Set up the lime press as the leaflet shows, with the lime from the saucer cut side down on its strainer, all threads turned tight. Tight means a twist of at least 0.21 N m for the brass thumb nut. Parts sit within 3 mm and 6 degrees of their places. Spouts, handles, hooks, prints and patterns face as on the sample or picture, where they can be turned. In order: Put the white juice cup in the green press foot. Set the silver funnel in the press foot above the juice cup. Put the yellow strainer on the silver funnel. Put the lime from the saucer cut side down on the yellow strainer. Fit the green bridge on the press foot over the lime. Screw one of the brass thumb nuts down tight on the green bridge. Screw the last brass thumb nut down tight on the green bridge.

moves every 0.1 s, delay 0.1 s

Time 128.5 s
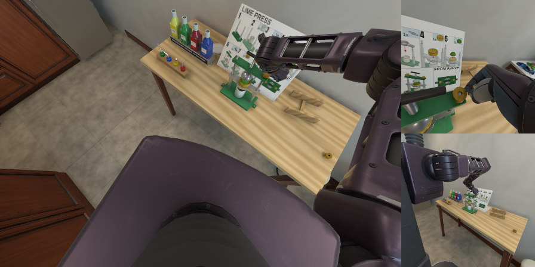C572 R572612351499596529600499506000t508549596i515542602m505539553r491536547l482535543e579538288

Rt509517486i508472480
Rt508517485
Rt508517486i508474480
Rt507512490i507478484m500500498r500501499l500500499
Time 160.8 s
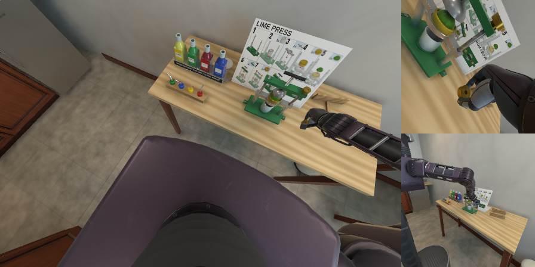C572 R617638309521598494525500597014t514520604i513556605m506538553r492536547l482535543e613555236

R476488494500496500500
R467483494500493500500
R460479495500490500500
R454476498500487500500
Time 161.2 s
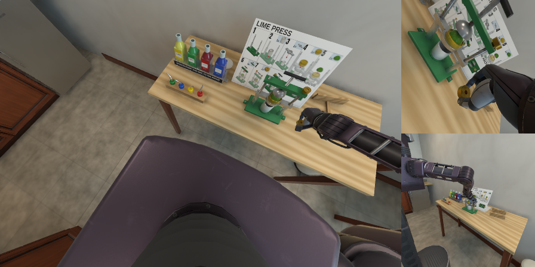C572 R605631307521598497516500599014t514520604i513556605m506538553r492536547l482535543e614553233

R451473503500485500500
R451471511500484500500t500512497
R455470519500483500500e497484523
R461471529499483500500e494480533
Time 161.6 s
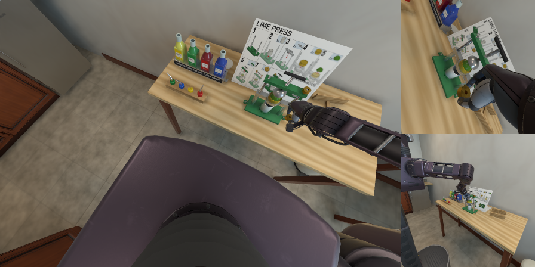C572 R586619312522598502493500600014t513520604i513556605m506538553r492536547l482535543e614548238

R468473538499484500500
R477475546500484500500
R484477550500484500500
R489480549500486500500
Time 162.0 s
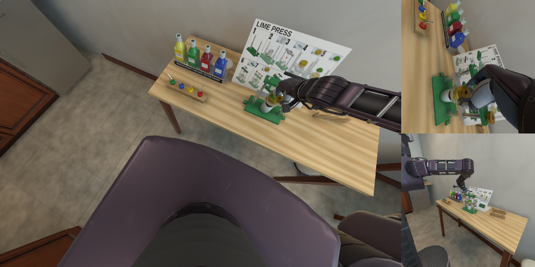C572 R576610329521598506470501595014t513520604i513556605m506538553r492536547l482535543e609539254

R491483547501488500500e480480534
R492488541501492500500
R494493533501496500500
R496500520
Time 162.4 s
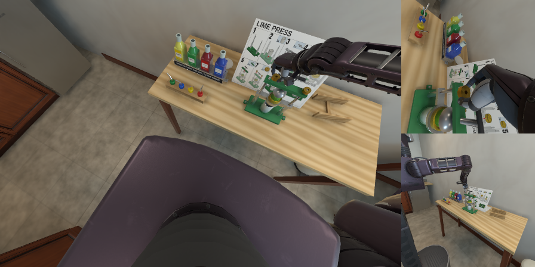C572 R573604347520598509458500591014t513520604i513556605m506538553r492536547l482535543e600533267

R497506510
R498506503
R499503500
R499501499
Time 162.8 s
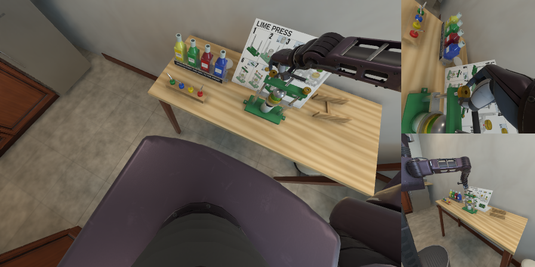C572 R572606350520598509458500591014t513520604i513556605m506538553r492536547l482535543e599535270

hold
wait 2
R498500500
R498502501
R498504501
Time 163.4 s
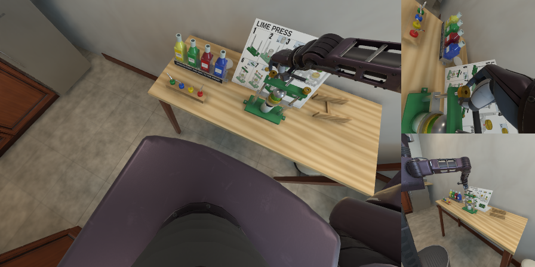C572 R572607350520598509458500591014t513520604i513556605m506538553r492536547l482535543e599536270

R499505501t499512497
R499505500
R498505499
R498505499
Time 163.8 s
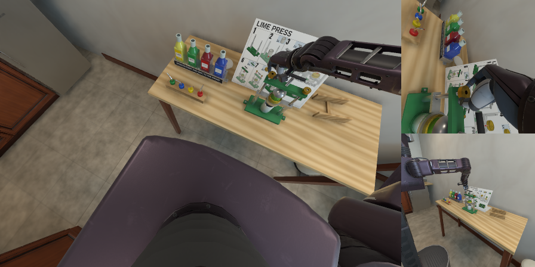C572 R572609350520598509458500591014t512521604i513556605m506538553r492536547l482535543e598537271

R499504499
R499502500
R499499500
hold
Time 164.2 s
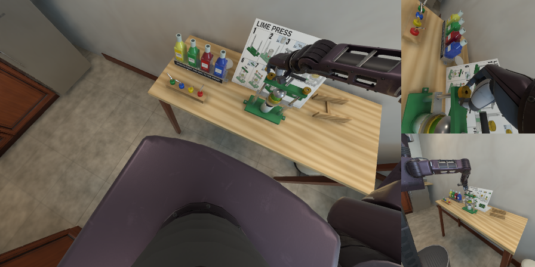C572 R572610350520597510458500591014t512520604i513556605m506538553r492536547l482535543e599538271

hold
hold
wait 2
R489500503500500499500t501509498i501492498
R479501507501500497500t500502500i500498500
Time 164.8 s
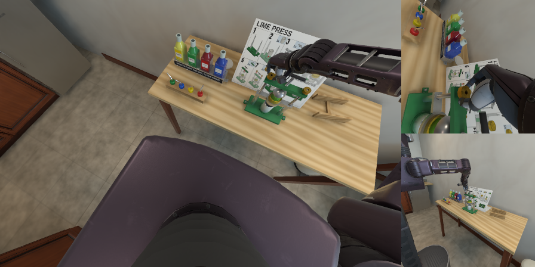C572 R572610350520597509458500591014t512520604i513556605m506538553r492536547l482535543e598538272

R477501513t501500500i500503500
R483500519t503502500i500508501
R495501522t501504499i500508500
R508502520i500505500
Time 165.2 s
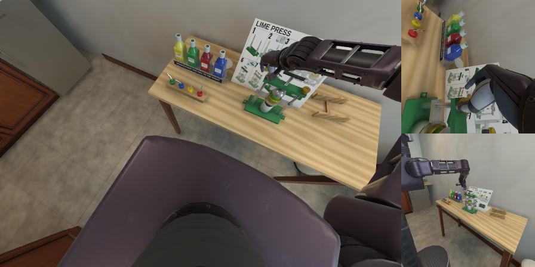C572 R566610356523597510458500591025t516510605i513558605m506538553r492536547l482535543e593539278

R519502512t494504499
R524501502t492501499
R522501491t490496500
R514501482t492492500
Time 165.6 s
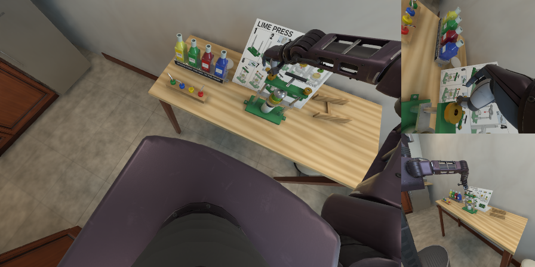C572 R572611359523597510458500591015t513522603i513561605m506538553r492536547l482535543e594540276

R500500478t496491501
R489499481t501496501i500502500m500500501r500499501l500500501
R481500489t504500501m500499505r500498503l501498502
R478500499t504502501i500501500m500498506r500499505l500498504
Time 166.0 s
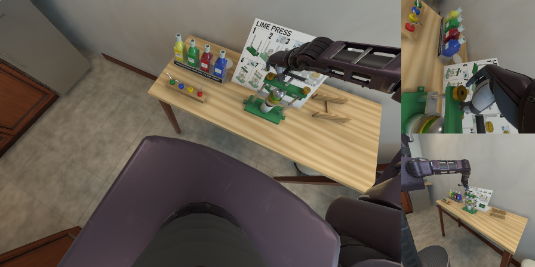C572 R572611352523597511458500591024t508513604i513562605m506538554r492535548l482535543e597539273

R480500508t505505500m499499506
R486500516t504508500l500500503
R497500520t503511499r500500502
R508500520t499512499
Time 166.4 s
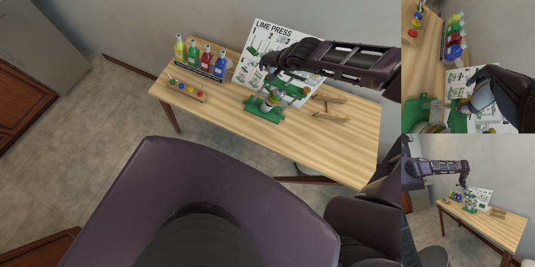C572 R565611356522597510458500591027t516510605i513563605m505536560r492534552l482533547e593540278

R518501513t495510499
R523501503t493505499
R520501491t492500500e509498491
R513500483t493494501e511494488
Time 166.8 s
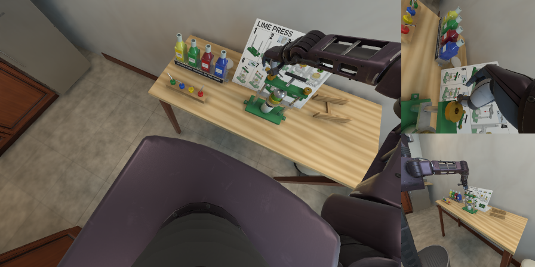C572 R572611359522597510458500591011t515526603i513563605m505536560r492534553l482533548e594540276

R501499479t496491502
R489499480t500489502
R481499489t502492501
R476500499t505494500
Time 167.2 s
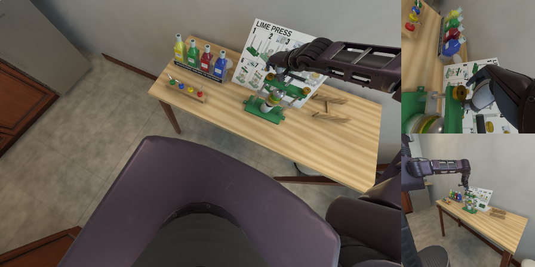C572 R572611352523597510458500591021t506516604i513563605m505536560r492534553l482533548e596538273

R478500509t507499500
R485500516t508504500
R497500520t506509500
R509501520t501512500
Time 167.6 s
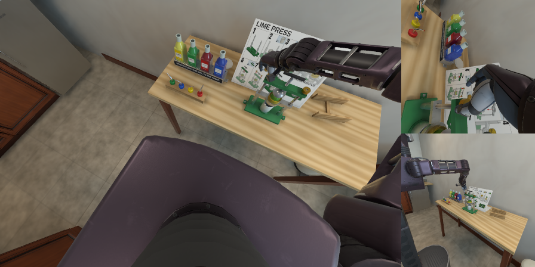C572 R565611356522597510458500591031t515506604i513563605m505536560r492534553l482533548e593539278

R519501513t497512500
R524501504t494509500
R522501492t491502500
R516501483t490496500
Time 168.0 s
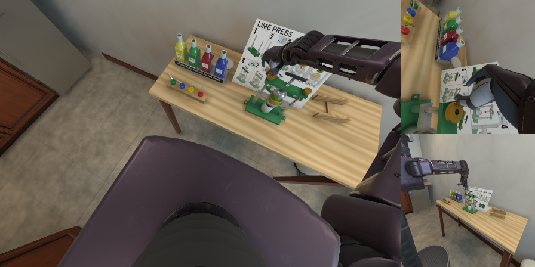C572 R572611359522597510458500591010t519526603i513563605m505536560r492534553l482533548e594540276

R503501478t492489501
R491500479t496486502
R481500487t500487502
R476499498t504491501
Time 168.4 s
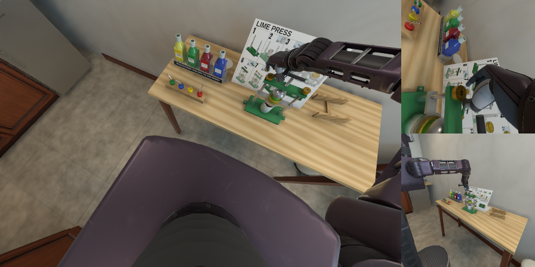C572 R572612352523597510458500591020t505517604i513563605m505536560r492534553l482533548e596539273

R478500509t506497501
R485500516t507502500
R497500520t506508500
R508501520t503513500
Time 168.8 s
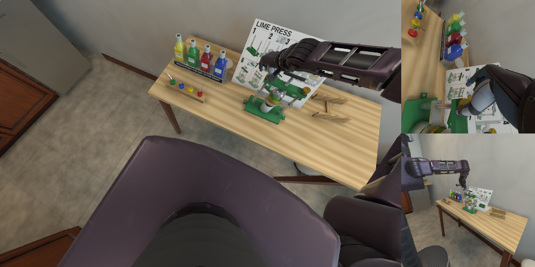C572 R565612356523597510458500591033t514504604i513563605m505536560r492534553l482533548e593540278

R518501514t497514500
R524501505t494513500
R524502494t490507500e509497490
R518502483t489498500
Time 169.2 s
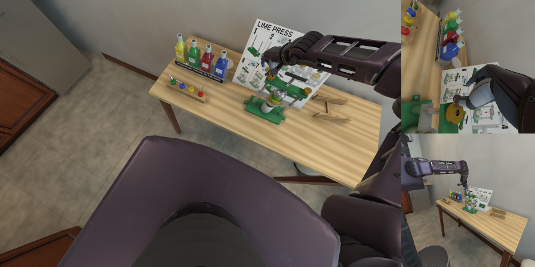C572 R572611359522597510459500591011t521526603i513563605m505536560r492534553l482533548e594540277

R505501478t488491501
R494501478t492485502
R490500486t498484502
R492499494t504487502
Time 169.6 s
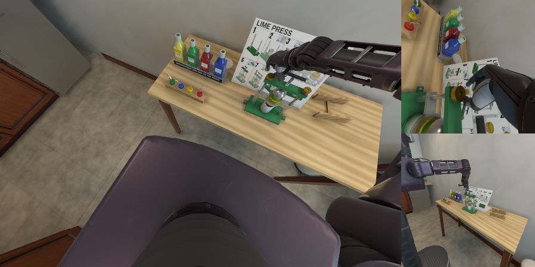C572 R572611352522597510458500591016t504521603i513563605m505536560r492534553l482533548e596538272

Rt506492501
Rt505499501
Rt504503500m500500501r500500501l500500501
Rt503505500
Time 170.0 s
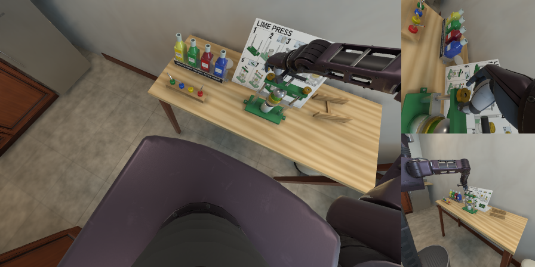C572 R572611352522597510458500591025t510512604i513563605m505536560r492534553l482533548e597538272

R499500499m500500501r500500501
Rt502503500l501500501
Rt502503500
Rt502504500
hold
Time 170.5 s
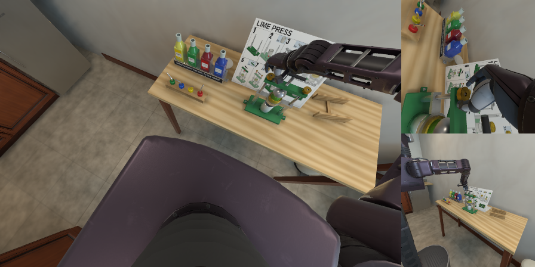C572 R572611352522597510458500591022t512515605i513563605m505536561r492534554l482533549e597538273

hold
R494500500502500494500t502504500
R488500500505500488500
R484500500506500487500t502505500
R483499498506500489500
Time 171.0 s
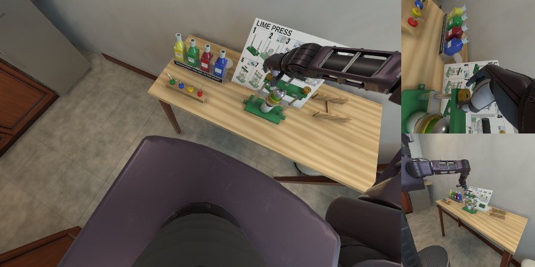C572 R569611352534593515458501591025t511512605i513563605m505536561r492534554l482533549e596539274

R488499491t503508499
R495499485502500498500t502508499
R506500482t500501499m500500501r500500501
R512500484t499497500
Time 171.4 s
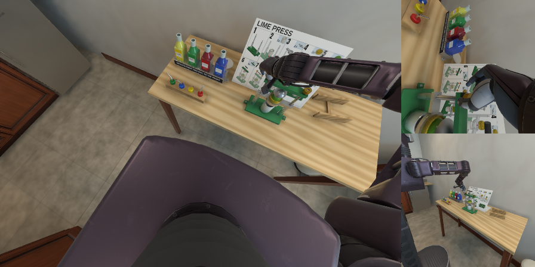C572 R568611346539590518458500591017t514520604i513563605m505536561r492534555l482533549e599541271

R512499494
R509499504
R511500508i499497500
R515500507i498496500
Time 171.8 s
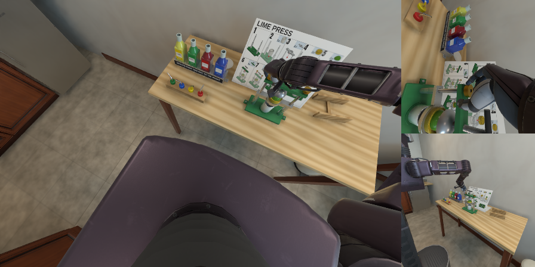C572 R572611346539590519457500590022t513516604i514567606m505536562r492534555l482533550e601540269

R517500504
R516500502i498492499
R508500507i500490499
R500499515
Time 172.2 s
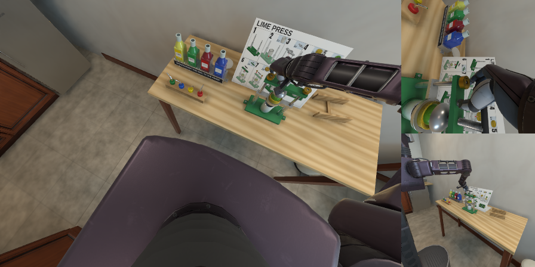C572 R577611349539590518458500591020t513516604i512562605m505536562r492534555l482533550e600539269

R491500518i501498500
R485500515i500502500
R485500505
R488499496i500502500
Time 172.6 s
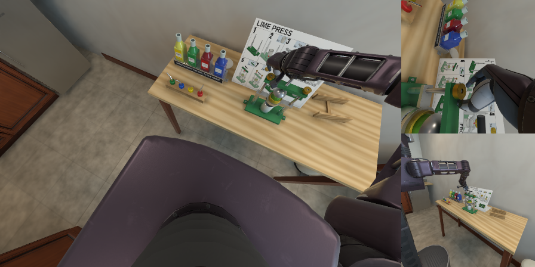C572 R574612354539590518458500591022t511514604i512562605m505536562r492534555l482533550e596540274

R487498492
R485498493
R484499496t503505500
R484499497t504506500
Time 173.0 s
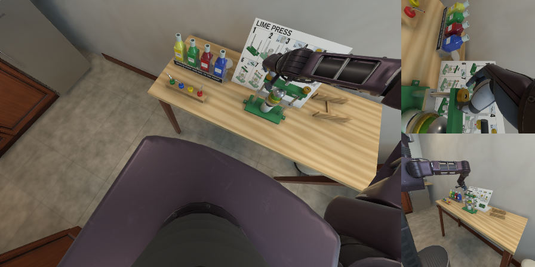C572 R569611352539590518458500591026t510511605i513562605m505536562r492534555l482533550e596540274

R488499491t504508500
R496500484t503509499
R506500481t500502500
R512500484t499499500
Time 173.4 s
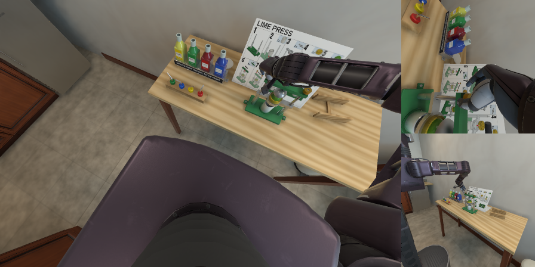C572 R568611346539590518458500591018t514519604i513562605m505536562r492534555l482533550e599541271

R512499494t499497500
R509499503t499498500
R512500507
R515500507i498496500
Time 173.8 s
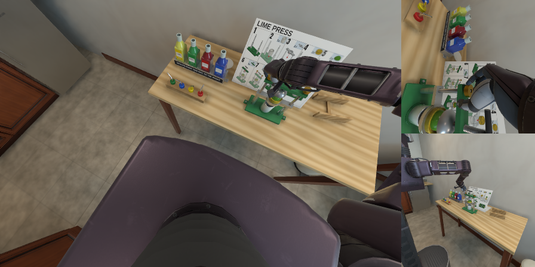C572 R572611346539590519457500590023t513516604i514567605m505536562r492534555l482533550e601540269

R517500504
R516500503i499491500
R509500508i500490499
R500499515i501491499
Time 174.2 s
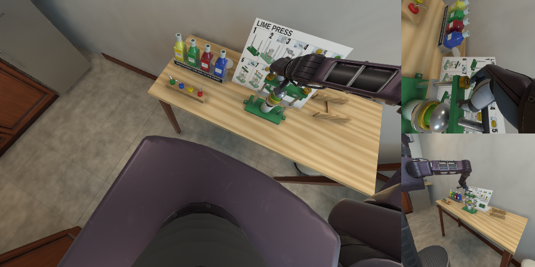C572 R577612349539590518458500591021t513516604i512562606m505536562r492534555l482533550e600540269

R490499518i501497499e487496516
R485499515i501502500e487498516
R485499506
R488500495i500503501
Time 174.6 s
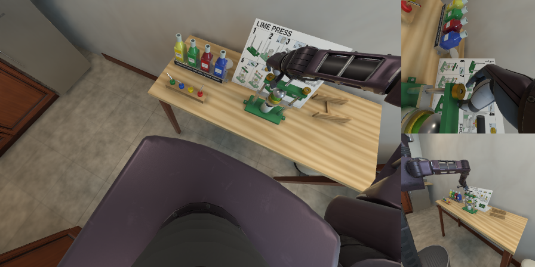C572 R574612354539590518458500591022t511514604i513561605m505536562r492534555l482533550e596540274

R487499492
R487498492500498500500t503504500
R494498491500492500500t504505500
R502499489500486500500t504506500
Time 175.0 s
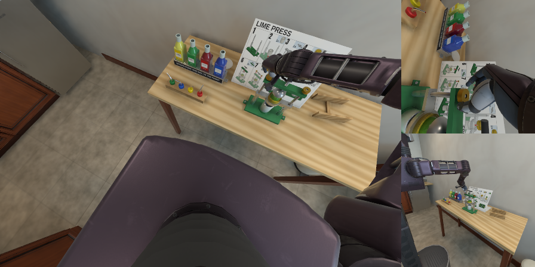C572 R571612351538590520454500589024t511513605i513563606m505536562r492534555l482533550e597540273

R505500492500482500500t504506500
R504500496500483500500t501503500
R501499499500489500500t499500500
Rt499498500
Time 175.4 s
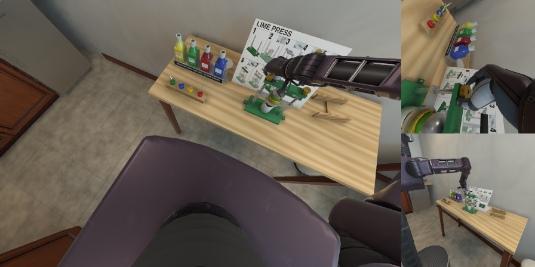C572 R572612350533590528436500576019t514518605i513563606m505536562r492534555l482533550e598535270

Rt499498500
hold
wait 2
R498499500
hold
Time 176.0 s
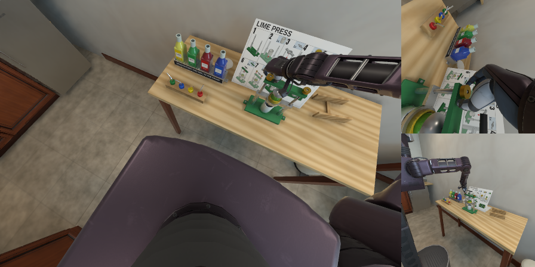C572 R572612349533590528435500576021t513516605i513563606m505536562r492534555l482533550e598535271

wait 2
Rt500506500i500494500
hold
Ri500494500
Rt500505500i500498500
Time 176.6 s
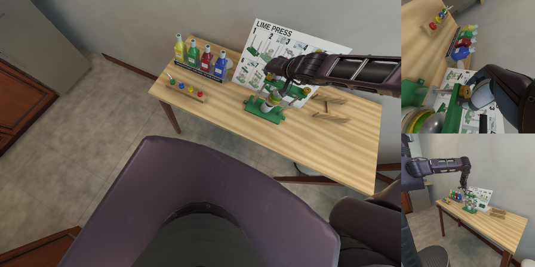C572 R572612350533590528435500576014t513521605i513559606m505536562r492534555l482533550e598535271

Rt500508498i501490497
Rt502525491i504473490m500500498r500500498l500500499
Rt505538480i507461478m500500497l500500498
Rt505541476i508458474r500500498
R498499499500502499500t505541476m500500497r500500498l501500498
R498499500500505499500i509458473r500500498l501500498
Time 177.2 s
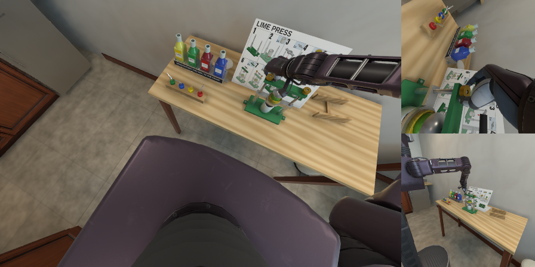C572 R572612349533590528435500576010t513524604i513558605m505536559r492534553l482533548e598535270

R497498501500508500500i509457473m500500497r500500498
R497498501501511500500r500500498l500500498
R497498502501513500500
R497498502500514500500m500500498r500500498l500500498
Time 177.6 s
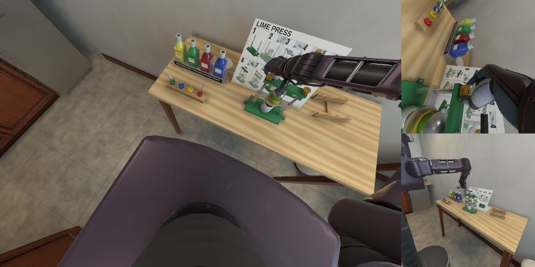C572 R572612349537590524446500584010t513525604i512558605m505536556r492534551l483533546e599539271

R497498502500515500500
R497498502500516500500m500500498r500500498l500501498
R498498502501516499500
R498498502501515499500
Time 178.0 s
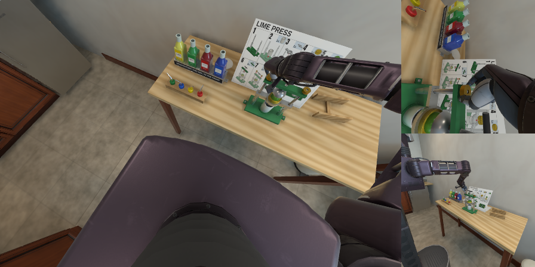C572 R572612350541590515465500594010t513525604i513558605m505536554r492534549l482534544e597542273

R498498502500516500500m500501499r500501499l500501499
R498498502500516500500
R498498502500516500500
R498498502500516499500
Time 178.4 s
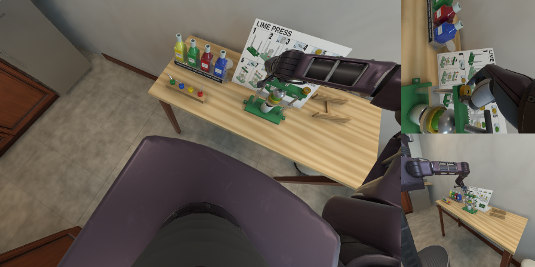C572 R572612350543590506487500599010t513525604i513558605m505537553r492535548l482535543e594543277

R498498502500516499500r499501499
R498498502501515500500
R499498502501516500500
R499498502500516500500
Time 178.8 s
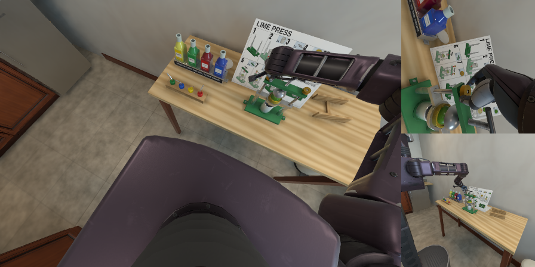C572 R572612350543590496509500600010t512525604i513558605m505537553r491536547l482535542e590545281

R499498502500516499500
R499498502500515499500
R499498502500516500500
R500498502500516500500
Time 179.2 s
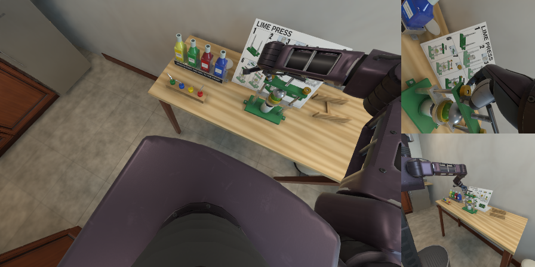C572 R572612350541590487530500595010t511524604i513558605m505537553r491536547l482535542e585546284

R500498502500516499500
R500498501500516499500t509540476i508458475
R500498501500516500500
R500498501500516500500
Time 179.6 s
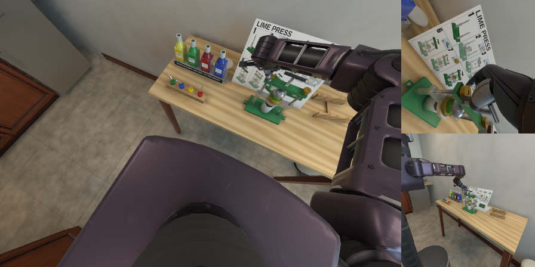C572 R572612350537590478551500586010t510524604i514557605m505537553r491536547l482535542e579545288

R500498501500516500500
R500498501500516500500t511541475e471478514
R500498500500512499500
R500497500
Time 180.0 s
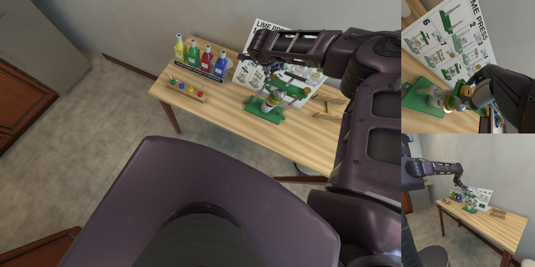C572 R572612350532590471568500573011t509524604i514557605m505537553r491536547l482535542e570538293

hold
hold
R500498499500499500500t510534484i504467485
R500498499499497500500t504513497i501488497
